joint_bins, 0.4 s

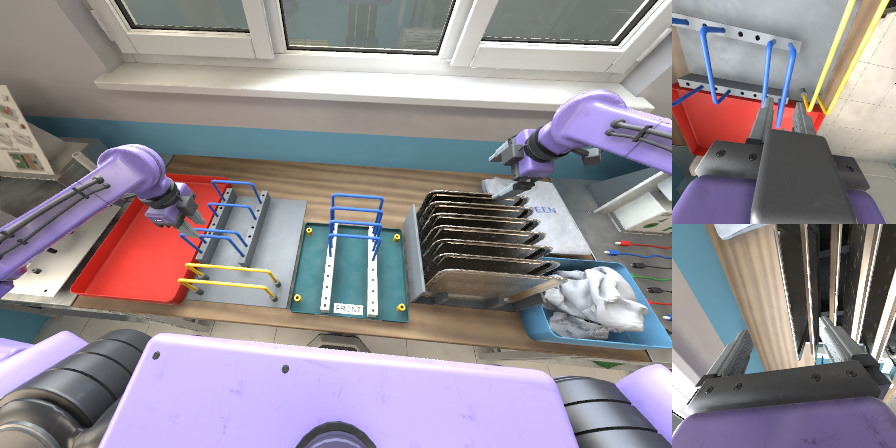R joints 149 57 27 102 -53 -72 -41, 553 -368 1115, 31 -1 -95, -95 1 -31, 94. L joints 131 94 49 123 -56 -111 -25, 389 399 1028, 0 -1 -100, -100 0 0, 30. Torso joints 828. Base. Head 5 58. Camera 119 6 1530, 53 5 -85, 9 -100 0

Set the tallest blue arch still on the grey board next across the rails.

128 128 128 128 128 128 128 255 128 128 128 128 127 129 127 81 128 128 128 128 128 128
